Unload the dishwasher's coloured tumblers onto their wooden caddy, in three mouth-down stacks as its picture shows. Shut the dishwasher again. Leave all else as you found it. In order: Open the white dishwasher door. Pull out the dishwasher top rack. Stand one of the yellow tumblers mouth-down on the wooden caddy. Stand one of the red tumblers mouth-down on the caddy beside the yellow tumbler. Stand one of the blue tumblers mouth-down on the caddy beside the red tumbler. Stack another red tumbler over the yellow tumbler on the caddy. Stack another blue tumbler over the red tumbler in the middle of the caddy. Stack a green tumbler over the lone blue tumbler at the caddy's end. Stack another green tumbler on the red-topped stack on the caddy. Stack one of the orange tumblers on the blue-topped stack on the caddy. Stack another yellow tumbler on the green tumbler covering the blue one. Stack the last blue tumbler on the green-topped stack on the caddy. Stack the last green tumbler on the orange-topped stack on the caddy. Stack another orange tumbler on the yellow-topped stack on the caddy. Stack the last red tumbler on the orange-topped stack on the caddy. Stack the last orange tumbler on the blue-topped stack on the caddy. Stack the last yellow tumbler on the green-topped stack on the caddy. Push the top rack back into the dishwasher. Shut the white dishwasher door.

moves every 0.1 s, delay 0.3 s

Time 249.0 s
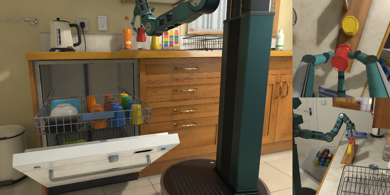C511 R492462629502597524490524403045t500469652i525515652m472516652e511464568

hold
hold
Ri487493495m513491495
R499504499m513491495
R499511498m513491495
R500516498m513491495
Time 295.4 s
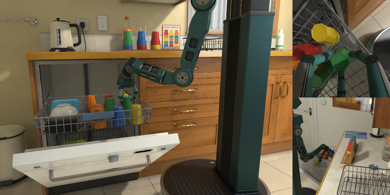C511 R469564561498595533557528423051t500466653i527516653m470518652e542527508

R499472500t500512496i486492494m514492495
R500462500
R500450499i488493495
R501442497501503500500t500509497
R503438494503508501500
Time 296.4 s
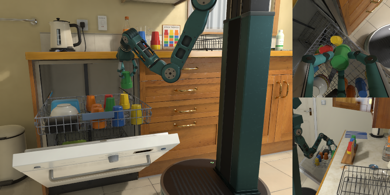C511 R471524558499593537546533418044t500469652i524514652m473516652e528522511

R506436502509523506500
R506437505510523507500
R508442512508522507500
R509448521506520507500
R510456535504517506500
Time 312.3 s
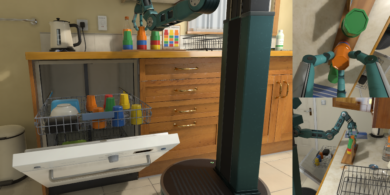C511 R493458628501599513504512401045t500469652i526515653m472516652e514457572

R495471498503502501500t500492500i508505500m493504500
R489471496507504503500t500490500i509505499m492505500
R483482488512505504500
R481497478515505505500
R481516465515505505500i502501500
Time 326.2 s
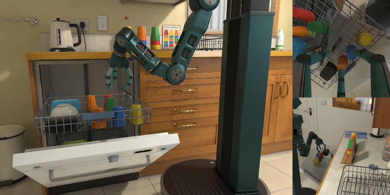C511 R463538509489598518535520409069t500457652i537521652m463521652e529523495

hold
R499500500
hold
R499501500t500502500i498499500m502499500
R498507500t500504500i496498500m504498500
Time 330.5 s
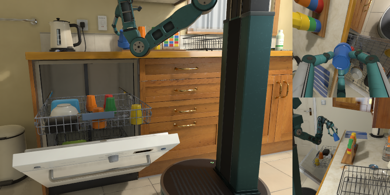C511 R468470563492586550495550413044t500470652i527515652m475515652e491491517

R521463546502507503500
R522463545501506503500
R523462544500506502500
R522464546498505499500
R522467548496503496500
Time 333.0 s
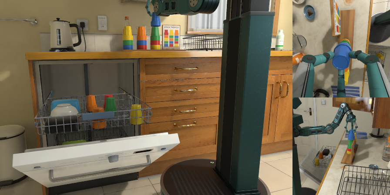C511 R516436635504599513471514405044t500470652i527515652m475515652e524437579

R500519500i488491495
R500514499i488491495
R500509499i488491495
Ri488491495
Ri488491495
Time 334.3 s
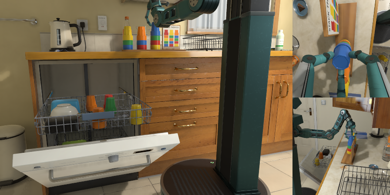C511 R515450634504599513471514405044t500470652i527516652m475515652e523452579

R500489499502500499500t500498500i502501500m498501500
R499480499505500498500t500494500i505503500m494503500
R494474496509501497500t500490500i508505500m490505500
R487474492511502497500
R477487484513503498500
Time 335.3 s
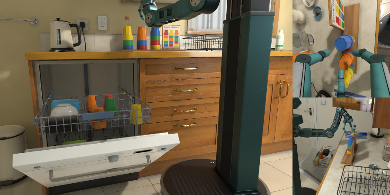C511 R505440627509593536469537413069t500457652i537521652m463521653e511452571

R475535452503495502500
R477537452501493501500
R479539452500491499500
R481539452500490499500
R483539452499490499500
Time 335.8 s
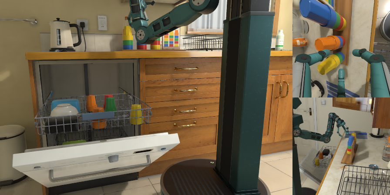C511 R488457603502587549473547416069t500457652i537521652m463522653e498476551

R483538452498490498500
R483539452498489498500
R484539452497489498500
R483542455496489498500
R482544459494489498500
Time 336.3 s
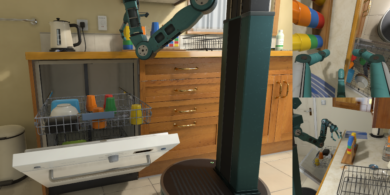C511 R478478578495587548490548413069t500457652i537521652m463522653e499496529

R480548467492488498500
R477553475491488498500
R475555482490488498500
R474556486489488498500
R473556493489489498500
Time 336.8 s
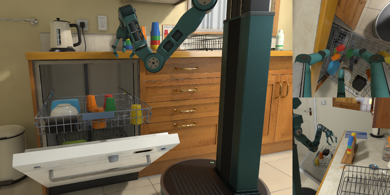C511 R467502557489592538510539409069t500457652i537521652m463522653e508510512

R472557499489489498500
R474556505489489498500
R477554508490491498500
R484547508494494499500
R491536506497497500500
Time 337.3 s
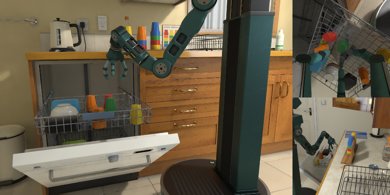C511 R453532551488598517531520407069t500457652i537521652m463522653e518517512

R497520504
R499506502
R500500501
hold
hold
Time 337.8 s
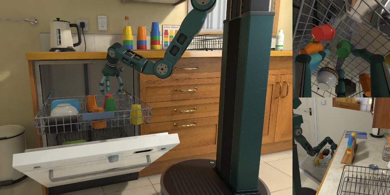C511 R447551554489599508538511408069t500457652i537521652m463522653e520518515

hold
hold
R500499501
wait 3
R501508500t500504501i496497500m504497500
R501517500
R501522501t500504500m504497500
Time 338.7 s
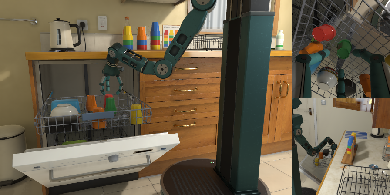C511 R447551554489599508538512408069t500457652i537521652m463522653e520518515

R501522501501499500500t500506500i496497500m505497500
R501519500i496497500
R500514499t500505500i496497500m505497500
R500507500t500505500i496497500m505497500
Rt500505500i496497500
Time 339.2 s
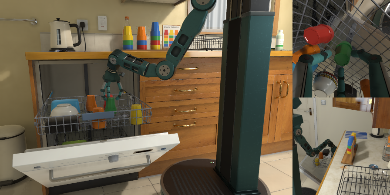C511 R448560555489599509539512409057t500464653i532518653m468518653e522519514

Rt500505500i496497500m505497500
Rt500501499i498499499m502499499
Rt500505498i493496497m507496497
Rt500509496i488493495m512493495
Rt500512496i486492494m515492494
R500498500i486492495
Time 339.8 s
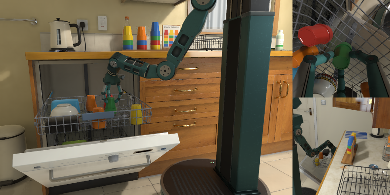C511 R448563555489599509539513409046t500469653i528516653m473516653e523520514

R500492500t500510497
R500484500
R500472500
R500462499
R500453498500501500500
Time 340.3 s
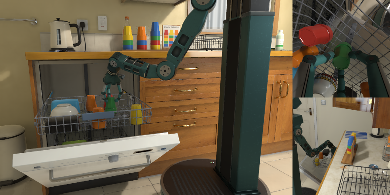C511 R448561555489599509539513409044t500471652i527515652m474515652e523520514

R503449495501502500500
R506444490503503502500
R509442485506505502500
R510440487508507502500
R510438492508507503500
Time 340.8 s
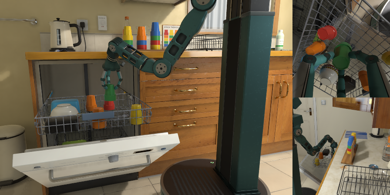C511 R448544554488599509538513408044t500470652i527515652m474515652e518517515

R509437498509507503500
R509437501511507503500
R509437503512507504500
R510437505511507504500
R510439512509508504500
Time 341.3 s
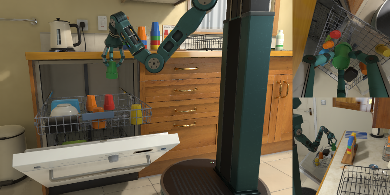C511 R453509549485596525526528408044t500470652i527515652m474515652e507510511

R510442521507508504500
R510448532505509504500
R510453541504509505500
R510458546502508505500
R512459548502507505500
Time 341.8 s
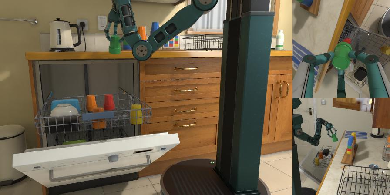C511 R458476555482588543511546412044t500470652i527515652m474515652e493495511

R514459549502507505500
R516460548502506505500
R518462547501504505500
R521463548502503505500
R524467549501501503500
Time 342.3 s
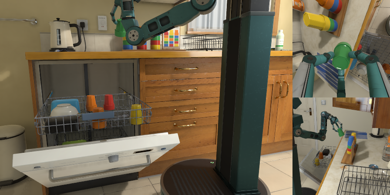C511 R465453579482585550494550413044t500470652i527515652m474515652e487477530

R525471551500499501500
R525475554496497498500
R523478555492495495500
R521481550488492492500
R519485543484491491500
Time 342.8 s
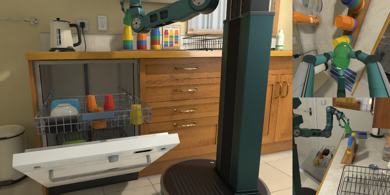C511 R477434604479583551488550414044t500470652i527515652m474515652e495460554

R517491529482491491500
R516499516482491492500
R512512506487493494500
R508522502492495496500
R503519500
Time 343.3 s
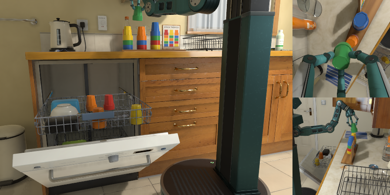C511 R489426628487596526505527404044t500470652i527515652m474515652e513435572

hold
R500500499
R500499499500500500500
hold
hold
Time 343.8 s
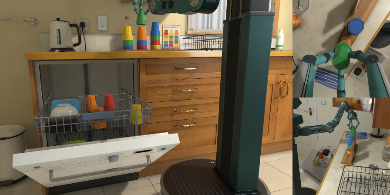C511 R493433629491599512514513402044t500470652i527515652m474515652e518434575

hold
hold
hold
R501500499
hold
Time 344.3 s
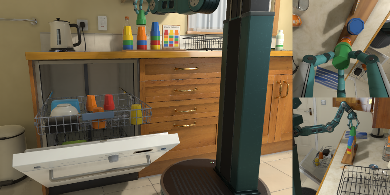C511 R493433629491599512514513402044t500470652i527515652m474515652e518434575

R500500499
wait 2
R500509500
R500519500
R500525500499500500500
R500526500
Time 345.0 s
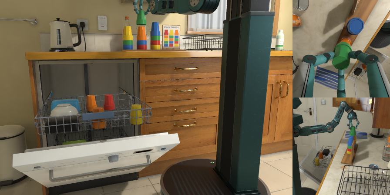C511 R493433628491599512514513402044t500470652i527515652m474515652e518434575

R500525500
R500522500
R500517499
R500511499
R500505500
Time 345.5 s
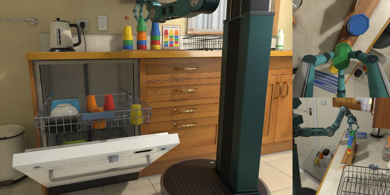C511 R493445629491599511514512402044t500470652i527515652m474515652e517446576

R500502500
hold
hold
R500498500t500508498i489494496m511494496
Rt500503499i496498499m504498499
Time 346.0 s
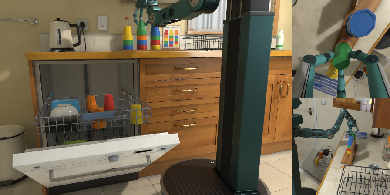C511 R493450629491599511514512402044t500470652i527515652m474515652e518452576

R500498500t500499500i501500500m499500500
R500497500t500499500i501501500m499501500
R500489500t500498500i501501500m498501500
R499480499t500498500i502501500m498501500
R495472498503501502500t500494500i505503500m495503500
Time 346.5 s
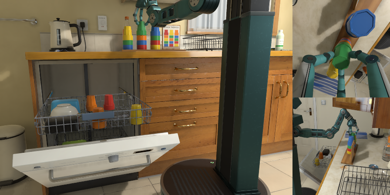C511 R493450629491599511514512402046t500469652i528516652m473516652e518451576

R489471496506502503500t500490500i509505500m491505500
R480479490510503506500t500491500
R472491482514503507500t500494500
R468509471515502507500
R468522461513500506500
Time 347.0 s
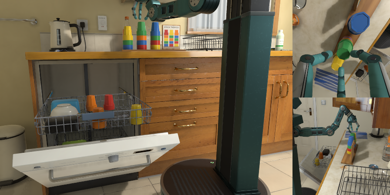C511 R490439628489598515512516402058t500463652i533519652m468519652e516443575

R471531455509499504500
R475535453506498503500
R479538453503497502500
R482539453501497501500
R483539453500497500500
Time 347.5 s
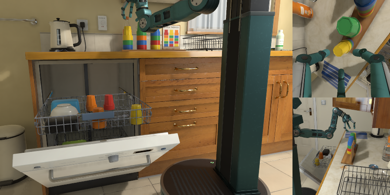C511 R474444613479590538507540409070t500457652i537522652m463521652e502462561

R485540453499496500500
R486540453498496500500
R488540452497496500500
R488540452496496500500
R489539452495496500500
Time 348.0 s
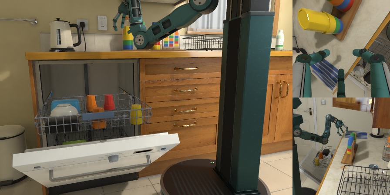C511 R464465588474588540511543411070t500457652i537522652m463521652e496485540

R489538451495496499500
R490539451495496499500
R490539451495496500500
R491538451495496500500
R491537451494495500500
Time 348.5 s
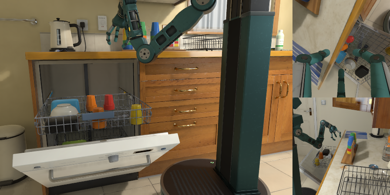C511 R457486562471590532518538409070t500457652i537522652m463521652e500501521

R491538451494495500500
R491538451495496500500
R491538451495496500500
R491539451495496500500
R491539452495495500500
